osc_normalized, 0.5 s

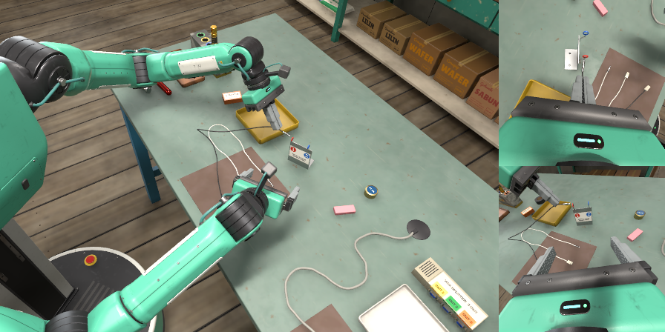R 569 355 134, 5 86 -50, 100 -6 0, 110. L 509 556 123, 52 -17 -84, -31 -95 0, 2. Camera 708 -178 869, -22 59 -78, 92 38 3

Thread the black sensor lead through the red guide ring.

[0.000, 0.000, 0.000, 0.000, 0.000, 0.000, -1.00, 0.045, -0.037, -0.020, -0.002, 0.001, 0.014, 0.95]
